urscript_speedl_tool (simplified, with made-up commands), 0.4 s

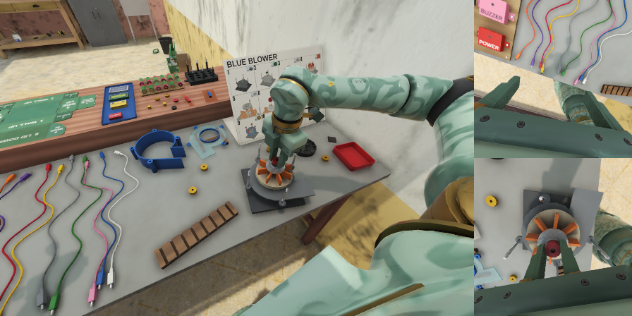R 114 388 353, 0 100 0, 53 0 -85, 24. L -488 232 59, 0 100 0, 86 0 52, 110. Base. Head -31 47. Camera 524, 0 73 68, 100 0 0

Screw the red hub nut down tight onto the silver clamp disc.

right: speedl(in_tool([0.000, 0.000, 0.000, 0.00, 0.00, 1.97]), a=5)
right: rq_move(254)
left: speedl(in_tool([0.000, 0.000, 0.000, 0.00, 0.00, 0.00]), a=5)
left: rq_move(0)
set_base([0.000, 0.000, 0.000])
set_head([0.00, 0.00])
